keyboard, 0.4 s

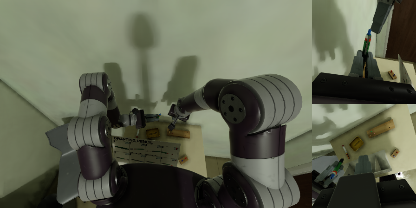R 105 586 380, -8 94 34, 92 20 -33, 0. L 1 617 398, 95 21 23, 17 26 -95, 12. Base. Camera 980, 0 78 63, 100 0 0

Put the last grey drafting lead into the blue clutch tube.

R> a40 r84 s8 i9 e7 j4 L> x12
